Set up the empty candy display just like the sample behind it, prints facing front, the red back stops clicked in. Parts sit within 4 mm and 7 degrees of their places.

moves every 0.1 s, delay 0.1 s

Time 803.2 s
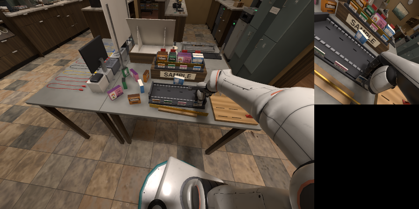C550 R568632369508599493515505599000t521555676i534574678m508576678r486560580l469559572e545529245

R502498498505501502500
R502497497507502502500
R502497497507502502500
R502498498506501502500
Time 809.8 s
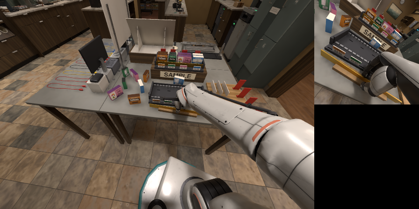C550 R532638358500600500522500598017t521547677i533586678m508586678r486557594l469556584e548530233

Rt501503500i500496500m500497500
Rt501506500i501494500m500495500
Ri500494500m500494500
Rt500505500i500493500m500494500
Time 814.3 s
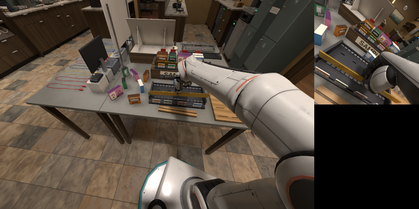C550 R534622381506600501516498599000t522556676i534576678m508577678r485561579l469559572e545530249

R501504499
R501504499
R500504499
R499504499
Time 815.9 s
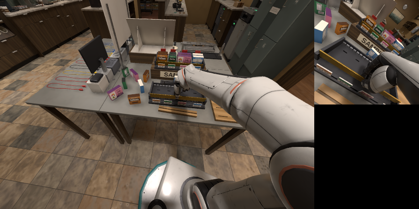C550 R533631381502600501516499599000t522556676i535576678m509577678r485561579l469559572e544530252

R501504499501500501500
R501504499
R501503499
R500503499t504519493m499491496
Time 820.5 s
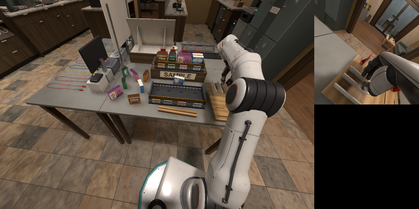C550 R628623407499600500600501492015t521548677i534585679m509584678r486558593l469556584e565558307

R510505502
R504502500500501499500
hold
hold
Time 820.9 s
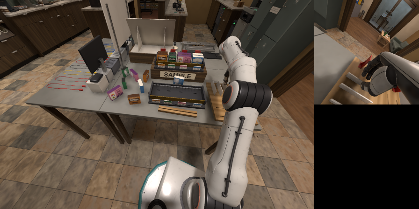C550 R632625408500600500599500487015t521548677i534585679m509584678r486558593l469556584e566561309

R500505500500501501500
R501511500
R501516500
R501517499
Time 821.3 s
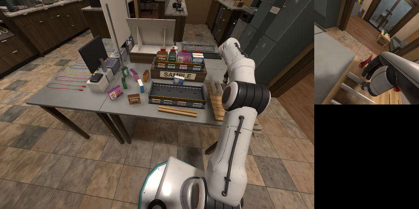C550 R633629408499600500599501486015t521548677i534585679m509584678r486558593l469556584e567562310

R500515499
R500510499
R500504499
hold
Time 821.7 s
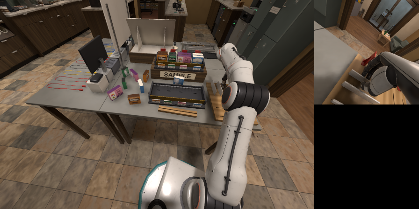C550 R633634408499600500599501486015t521548677i534585679m509584678r486558593l469556584e567563310

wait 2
Rt500503500i500495499m500498500
Rt500505500i500493499m500496500
Rt500505500m500496500
Rt500505500i500495500m500496500
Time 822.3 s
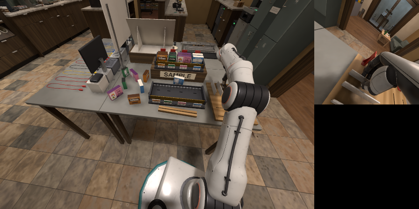C550 R633634408499600500599501486007t521552677i534579678m509581678r486558593l469556584e567563310

Rt500505500i500496500m500496500
Rt500505500i500496500m500496500
Rt500499500i500501500m500495500
Rt500502499i500499500m500499500
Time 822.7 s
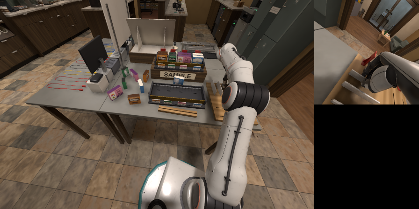C550 R633634408499600500599501486001t521554677i534577678m509577678r486558593l469556584e567563310

Rt501508498i499496499m500498499r500500499l501500499
Rt501515496i498493498m500497498r500500496l501501496
Rt502517494i498492497m499494496
Rr500500496l501501496
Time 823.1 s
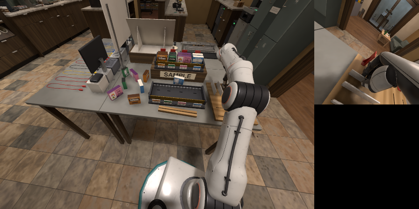C550 R633634408499600500599501486000t521556677i534576678m509577678r486558590l470556581e567563310

Rt502516495i498491497m499492497r500500496l501501497
Rr500501496l501501497
Rm500493497r500501496l500501497
R500498499r500501496l500501497
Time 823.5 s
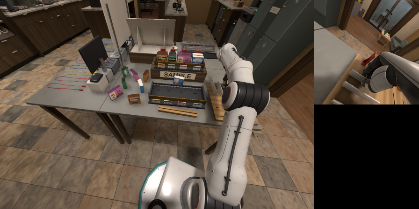C550 R633634408499600500599500486000t521556677i534576679m509577678r486558585l470558577e567563310

R500490499
R499480499r500501496l500501497
R494467499
R487460499
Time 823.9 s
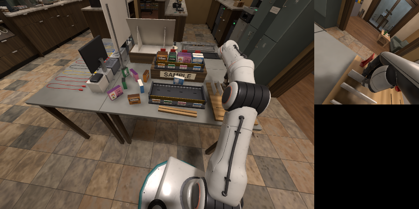C550 R632626408499600500599501486000t521556677i534576679m509577678r486559581l469559574e566562310

R472463498r499502498l500501499
R457472497
R448482497
R444489496
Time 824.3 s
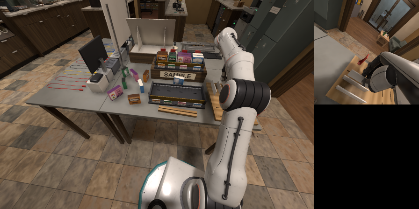C550 R615614408500600501599500486000t521556677i534576679m509577678r486561580l469560573e559556306

R444496496499500500500
R444499496
R444500496499500500500
R443499496
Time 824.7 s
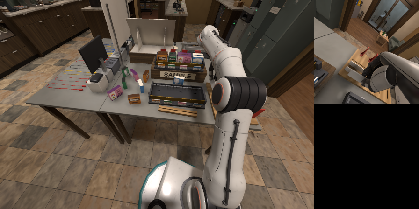C550 R591613407501600501599499486000t521556677i534576679m509577678r486561579l469560572e549551303

R443500496
R443500496
R443499496
R444500496499500500500
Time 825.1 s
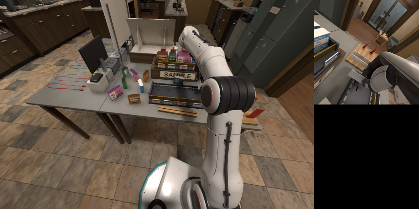C550 R567612406501600501599499485000t521556677i534576679m509577678r486561579l469560572e540551302

R444500496
R444500496
R444500496
R445501496
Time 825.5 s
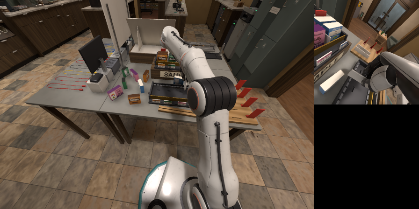C550 R542612404502600500599498485000t521556677i534576679m509577678r486561579l469560572e531553304

R444502496
R445505496499499500500
R451510497
R459515497
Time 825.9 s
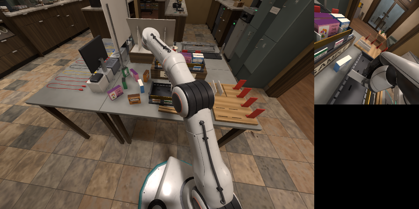C550 R519615403503600500599497486000t521556677i534576679m509577678r486561579l469560572e521560307

R474517498
R487516498
R496510499
hold
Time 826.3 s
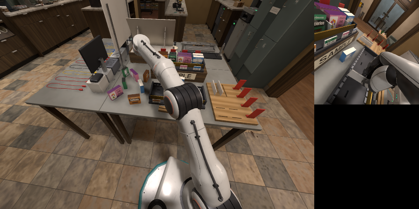C550 R512621403502600499599497486000t521556677i534576679m509577678r486561579l469560572e517563308

hold
hold
hold
R501500498501501500500
R502501498
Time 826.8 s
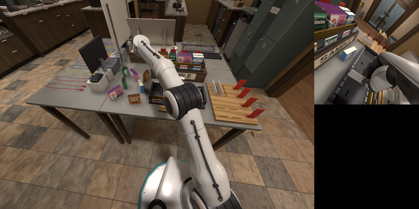C550 R511621403502600499599498486000t521556677i534576679m509577678r486561579l469560572e518563308

R503502498501501500500
R503502498
R502503498
R501503498
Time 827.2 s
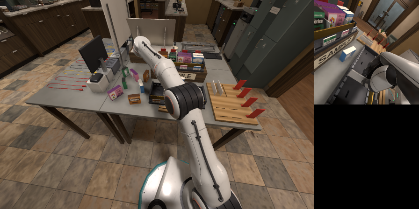C550 R512623403502600500599498485000t521556677i534576679m509577678r486561579l469560572e518562308

R501504499
R501504499
R501505499
R500504498
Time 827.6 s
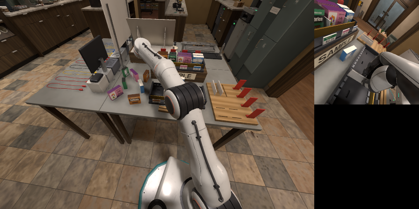C550 R512625403502600500599498485000t521556677i534576679m509577678r486561579l469560572e518562308

R500504498
R500504499
R501504499
R501505499
